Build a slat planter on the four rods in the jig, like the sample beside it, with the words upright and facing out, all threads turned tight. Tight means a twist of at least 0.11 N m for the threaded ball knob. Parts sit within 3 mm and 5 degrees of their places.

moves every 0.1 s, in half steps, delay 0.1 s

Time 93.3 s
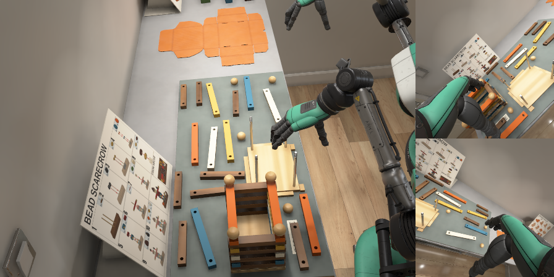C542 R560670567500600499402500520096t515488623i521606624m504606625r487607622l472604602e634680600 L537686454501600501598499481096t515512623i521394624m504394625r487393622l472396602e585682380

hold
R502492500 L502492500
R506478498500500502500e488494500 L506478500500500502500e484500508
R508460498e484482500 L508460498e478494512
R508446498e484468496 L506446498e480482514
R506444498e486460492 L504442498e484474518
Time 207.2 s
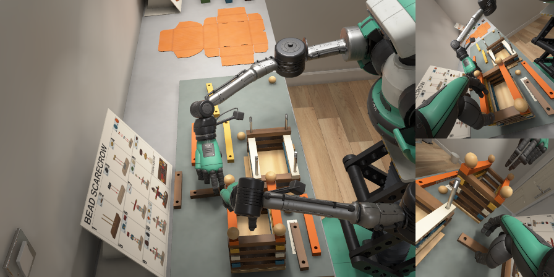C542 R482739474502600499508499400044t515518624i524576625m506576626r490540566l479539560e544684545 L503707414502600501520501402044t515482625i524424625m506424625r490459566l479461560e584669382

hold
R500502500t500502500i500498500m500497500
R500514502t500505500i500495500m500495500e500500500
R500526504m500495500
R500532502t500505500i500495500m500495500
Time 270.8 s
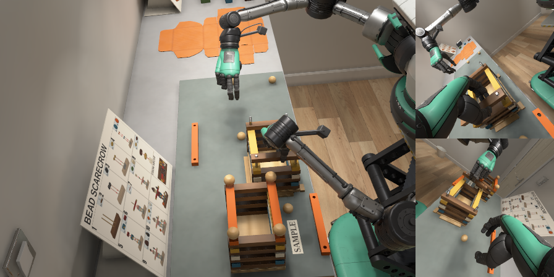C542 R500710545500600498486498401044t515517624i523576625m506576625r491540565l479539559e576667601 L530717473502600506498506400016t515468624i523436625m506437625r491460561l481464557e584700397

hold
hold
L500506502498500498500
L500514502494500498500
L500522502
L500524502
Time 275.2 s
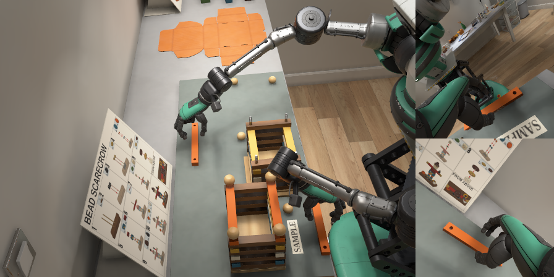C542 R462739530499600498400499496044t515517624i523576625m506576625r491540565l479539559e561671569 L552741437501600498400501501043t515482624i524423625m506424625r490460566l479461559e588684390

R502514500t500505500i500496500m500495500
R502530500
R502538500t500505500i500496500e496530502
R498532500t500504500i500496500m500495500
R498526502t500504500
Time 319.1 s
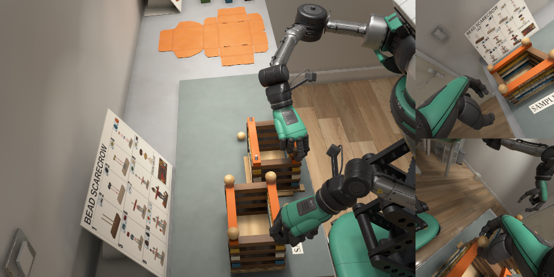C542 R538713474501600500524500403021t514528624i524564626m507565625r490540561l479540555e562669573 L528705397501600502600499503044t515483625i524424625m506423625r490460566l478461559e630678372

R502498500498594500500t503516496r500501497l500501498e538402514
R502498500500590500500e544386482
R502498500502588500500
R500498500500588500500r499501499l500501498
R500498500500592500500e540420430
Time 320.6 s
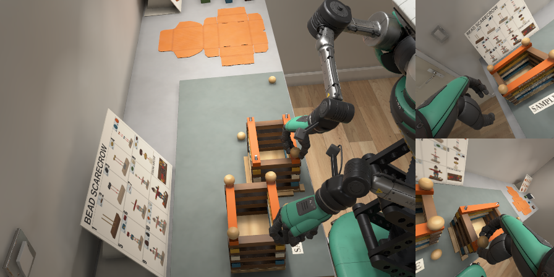C542 R538713474499600498456501590021t513528625i524564626m506565625r490542556l478541551e568656532 L528705398501600502600499503044t515483625i524424625m506423625r490460566l478461559e630678372

R504498500500552500500
hold
hold
hold
hold
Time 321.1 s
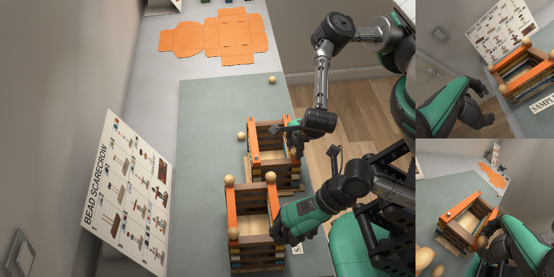C542 R539714474499600499486501599022t514528625i524564626m506565625r490542556l478541551e570656527 L528705397501600502600499503044t515483625i524424625m506423625r490460566l478461559e630678372

hold
hold
R502496502
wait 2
Rt504516495r500501500
R500496500500498500500t502507498i499495499m500497499
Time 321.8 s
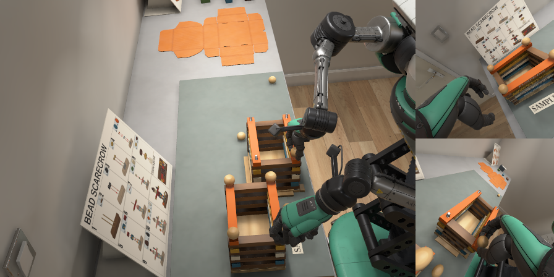C542 R539714474499600499486501599022t514528625i524564626m506565625r490542556l478541551e570656528 L528705397501600502600499503044t515483625i524424625m506423625r490460566l478461559e630678372

R500494500500492500500t499500500i500501500m500501500r500499500
R502496502500474500500t499499500r500499500
R502496502500452500500t500499500i500502500m500502500e484506532
R500498502500424500500t500499500i500502500m500502500
R500500502500400498500t500498500i500503500m500504500
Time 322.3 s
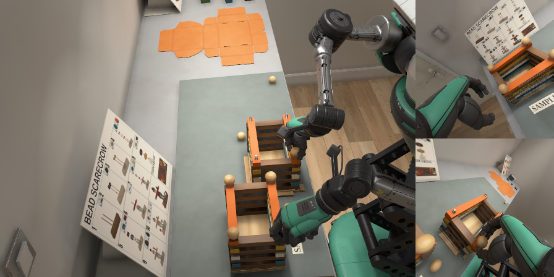C542 R539713474499600499463501593027t514525625i524567626m506566626r490542556l478541551e568656531 L528705397501600502600499503044t515483625i524424625m506423625r490460566l478461559e630678372

R500498500500388500500t500494500i500507500m500506500r500498502l501498502e484488582
R502500500500386500500t500495499i499505499r500499506l500498505
R502500500500386500500t501498499r500500505l500499504
R502500502500386500500r500500504l500500503
R500500502500384500500
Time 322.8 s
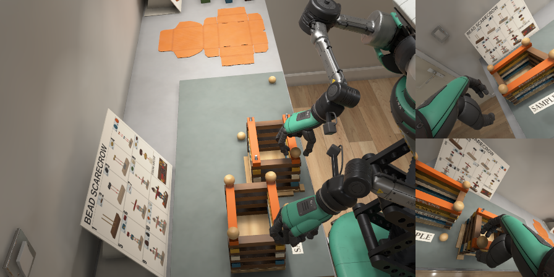C542 R539713474500600499402500520037t515520624i523573625m506573626r490541561l478539555e564655552 L528705397501600502600499503044t515483625i524424625m506423625r490460566l478461559e630678372

R500500502500384500500r500500502l500500502
R500500500498386498500r500500502
R500500500498386498500r500500502l500500502e506546576
R500500500498392498500r500500502
R498500500498396500500r500500502l501500502
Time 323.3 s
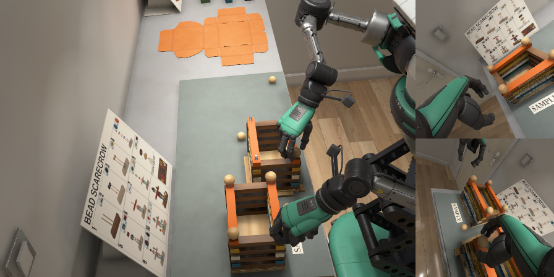C542 R539713474500600499431500428037t515521624i523573625m506573626r490540564l478539558e564663576 L528705397501600502600499503044t515483625i524424625m506423625r490460566l478461559e630678372

R498500500498400498500
R498500500498400498500
R500500500500398498500
R500500500500392500500e480542440
R500500500500386500500
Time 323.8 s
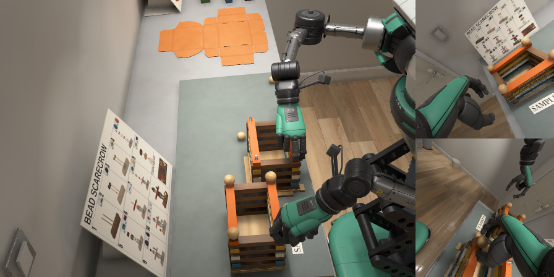C542 R539713474501600500512500401037t515521624i523573625m506573626r490540566l479539559e562677577 L528705397501600502600499503044t515483625i524424625m506423625r490460566l478461559e630678372

R500500498500382500500e484508400
R500500498500382498500
R500500498500384500500e500484376
R502500500500390500500e510466380
R502498500502402502500e520452394
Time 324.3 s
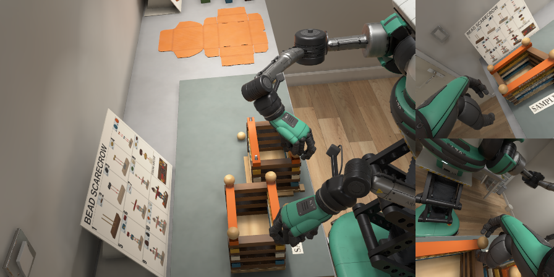C542 R539713474501600499590498457037t515521624i523573625m506573626r490540566l479539559e559680551 L528705397501600502600499503044t515483625i524424625m506423625r490460566l478461559e630678372

R500498502502428502500
R498500502502464502500
R498500502
hold
hold
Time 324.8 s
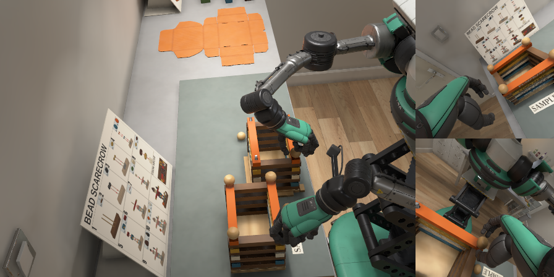C542 R539713474501600500600499498037t515521624i523573625m506573626r490540566l479539559e562674535 L528705397501600502600499503044t515483625i524424625m506423625r490460566l478461559e630678372

hold
hold
R500502500
R500502500500498500500
hold
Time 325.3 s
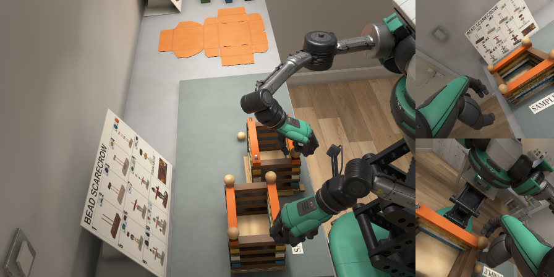C542 R539713474500600500600500498037t515521624i523573625m506573626r490540566l479539559e562674535 L528705397501600502600499503044t515483625i524424625m506423625r490460566l478461559e630678372

R500500500
hold
Rt500501500i500499500m500497499
R500498500500502500500t500504500i500496500m500494499
R500498500500506500500m500495500
R500500500500508500500t500504500i500496500m500496500
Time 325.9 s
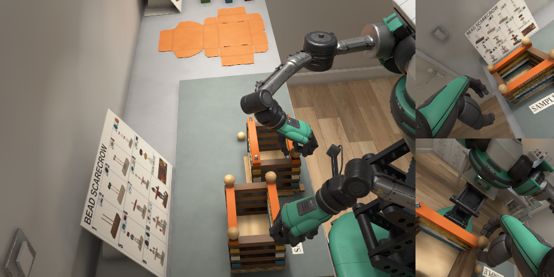C542 R539713474501600500600499498032t515523624i523570625m506569625r490540566l479539559e563674535 L528705397501600502600499503044t515483625i524424625m506423625r490460566l478461559e630678372

R500500500500508500500t500503500i500496500m500496500
R500500502500510500500t500503500i500496500m500495500
R500498502500514500500t500498500i500496500
R500500500500534500500i500496500m500501500e492498538
R500500500500560500500t500503500i500499500m500498499
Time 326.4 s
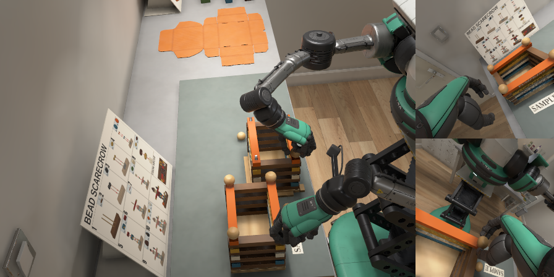C542 R539713474501600500598499483026t515524624i524565625m506565626r490540566l479539559e561674540 L528705397501600502600499503044t515483625i524424625m506423625r490460566l478461559e630678372

R498500502500590500500t501509499i500498499m500496498r500500498l500500499e488498604
R498498502500610500500t501514497i499495498m500493497r500500497l500500497
R500498502500622500500t501514497i499494498m500493498e506484632
R502498502498624502500i499492498m500492497r500500497
R502496502498620502500r500500497l501501498e526450602
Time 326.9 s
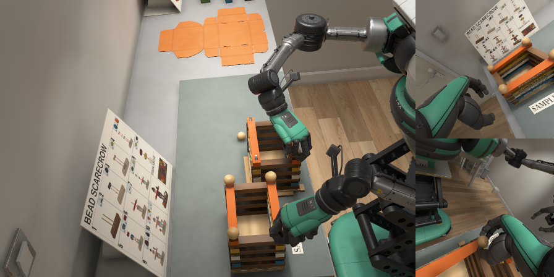C542 R538714474501600501554500416022t515527624i524565625m506564625r490540563l479539557e560673562 L528705397501600502600499503044t515483625i524424625m506423625r490460566l478461559e630678372

R502496502498612500500m500492497l501501498
R502498500498604500500r500500497l501501498e536418548
R502498500498596500500t502512497l500500498
R502496500498592502500r499500497l500500498e544388488
R502498500500590502500
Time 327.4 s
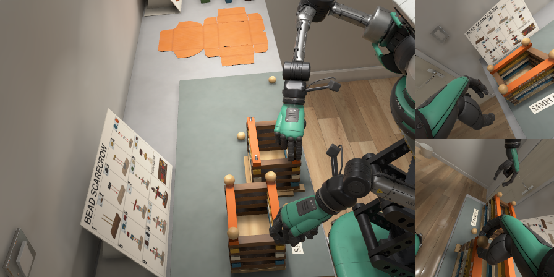C542 R538714474501600499466500406022t514527624i524564625m506564625r491540559l479540553e567656578 L528705397501600502600499503044t515483625i524424625m506423625r490460566l478461559e630678372

R502498500500588502500r500501498l500501498e548396444
R500498500500590500500
R500498500500602500500e524448422
R500498500502616502500t503513496r499501499l500501499e508474412
R500498498502624502500
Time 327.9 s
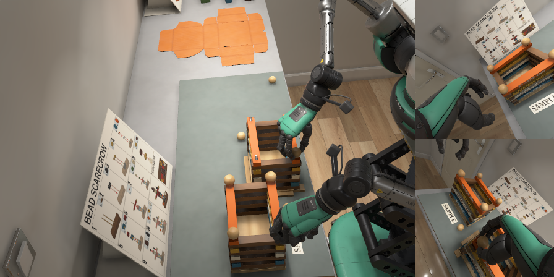C542 R539714474501600498408501461022t515527624i524564625m506564625r490541557l479541551e577635565 L528705397501600502600499503044t515483625i524424625m506423625r490460566l478461559e630678372

R500496498502626502500
R500496498502626502500e484536400
R500496496502624502500e454584420
R500496496500624500500e440620432
R500496498500622500500e452626430
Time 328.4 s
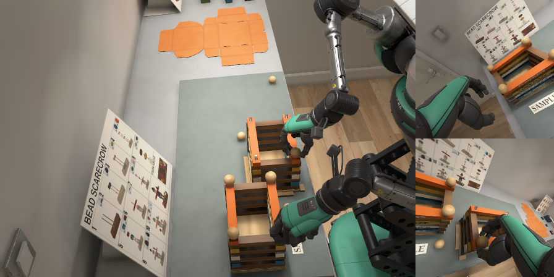C542 R539714474499600498423501563022t515527624i524564625m506564625r490542556l478542551e573641541 L528705397501600502600499503044t515483625i524424625m506423625r490460566l478461559e630678372

R502498500502610500500e486578436
R502498500504592500500e514524438
R502496498502556500500
R500494498500524500500e512492484
R500498500
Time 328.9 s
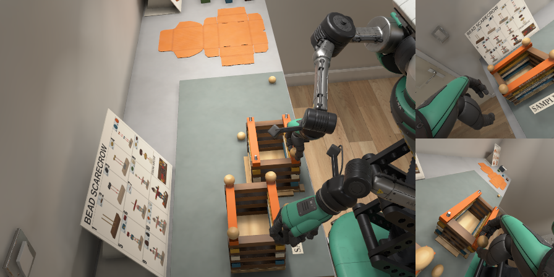C542 R539714474499600499486501599022t516528624i524565625m506564625r490542556l478542551e570657527 L528705397500600502600499503044t515483625i524424625m506423625r490460566l478461559e630678372

hold
Rt501510498i499495499m500494498r500501500
R500496500500496500500t500503499i500498499m500498499
R500496500500490500500t500499500i500501500m500501500r500499500
R500498500500474500500t500499500i500501500m500501500r500499500e492502518
